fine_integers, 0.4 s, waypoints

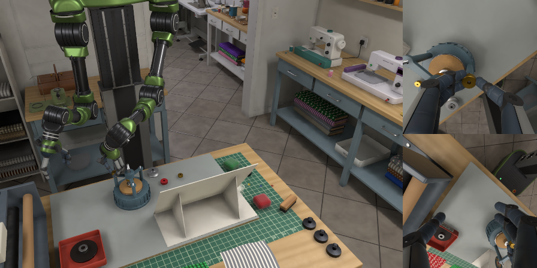R 441 -421 1071, -1 0 -100, -68 73 1, 90, tips 0 -54 146, 12 53 146, -12 53 147. L 475 -199 1001, 1 1 -100, -77 -64 -1, 15, tips 0 18 145, 12 -14 146, -12 -15 146. Base. Camera 1696 -335 1971, -76 35 -55, 42 91 0
44146,-42087,107068,11437,-29186,-93,8960,0,-5402,14563,1152,5257,14629,-1151,5280,14670,47547,-19944,100114,-28338,13346,-89,1529,0,1752,14461,1151,-1446,14630,-1152,-1528,14623,0,0,0

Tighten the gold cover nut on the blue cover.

44207,-42044,107110,11439,-29188,-103,8994,0,-5429,14560,1151,5208,14614,-1152,5308,14669,47547,-19944,100114,-29711,10129,1,2278,0,2226,14472,1152,-1879,14656,-1152,-1866,14653,-2,-12,-1
